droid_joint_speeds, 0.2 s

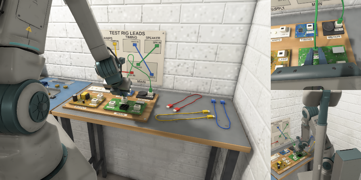R joints -45 26 -28 142 -36 -31 -150, 476 182 867, 54 35 -76, 53 -85 -1, 14. Torso joints 479. Base. Camera 50 -413 1204, 59 70 -40, 76 -65 -1

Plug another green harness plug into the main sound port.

[-0.01, 0.09, -0.01, 0.01, 0.06, -0.09, -0.04, 1.00, 0.000, 0.000, 0.000, 0.00]
